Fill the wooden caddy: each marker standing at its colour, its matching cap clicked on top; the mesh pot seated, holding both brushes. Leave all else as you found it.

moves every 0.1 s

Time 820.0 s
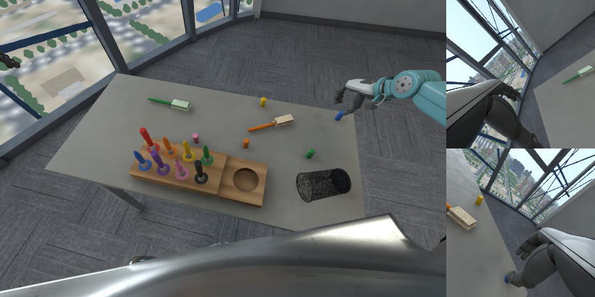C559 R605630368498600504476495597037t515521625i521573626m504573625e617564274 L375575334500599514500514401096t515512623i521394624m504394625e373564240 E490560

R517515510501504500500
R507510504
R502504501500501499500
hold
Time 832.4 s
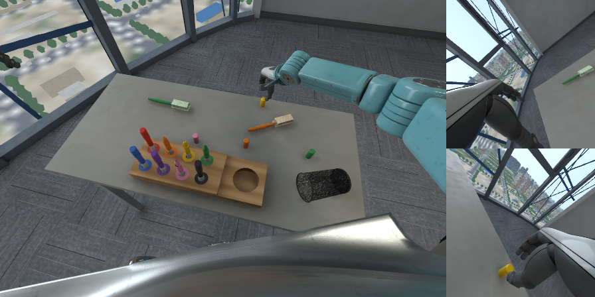C559 R538634388498600505479495598038t515520624i521573626m504573626e582564305 L375575334500599514500514401096t515512623i521394624m504394625e373564240 E490560

hold
R500500500
R500502500
R499508500
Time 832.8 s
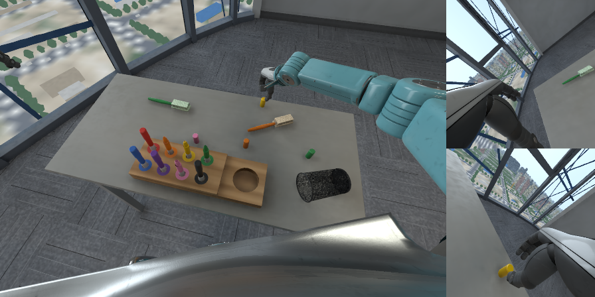C559 R538635388499600505479494598038t515520624i521573626m504573626e582564305 L375575335500599514500514401096t515512623i521394624m504394625e373564240 E490560

R499514500
R499518500
R499518500t500503500i500496500m500497500e490505501
R500514500t500509500i500490500m500491500
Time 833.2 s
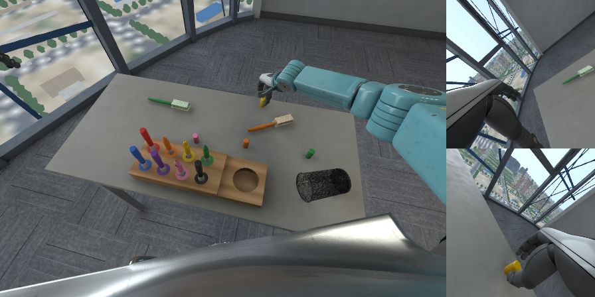C559 R537642388499600505479495598036t515521624i521572626m504572626e578567305 L375575334500599514500514401096t515512623i521394624m504394625e373564240 E490560

R500507500t500509500m500491500
R500504499t501505499i500496499m500498499
R500502500t501500500i500497500m500498500
Rt500503500i500497500m500496500
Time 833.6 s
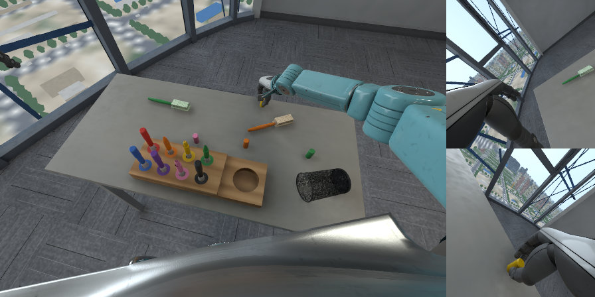C559 R537644388499600505479494598021t515529624i521564625m504566625e577568305 L375575335500599514500514401096t515512623i521394624m504394625e373564240 E490560

Rt500502501
Rt500504501
Rt500502499i500497499
R500498500t500506498i500494499m500497499
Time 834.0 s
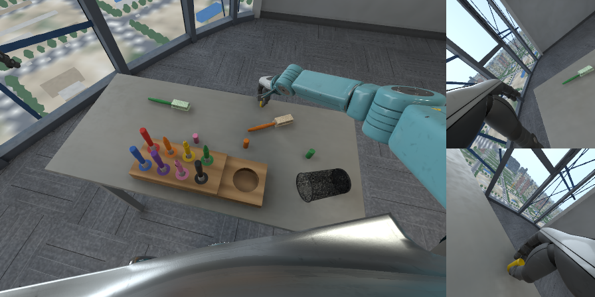C559 R537644388499600505479494598015t515531625i521560625m504562626e577568305 L375575334500599514500514401096t515512623i521394624m504394625e373564240 E490560

R498489498t500507497i500494498
R493478493500499500500t500506498m500496498
R482475483500497500500i500497499
R471478472500496500500t500507498i500496499
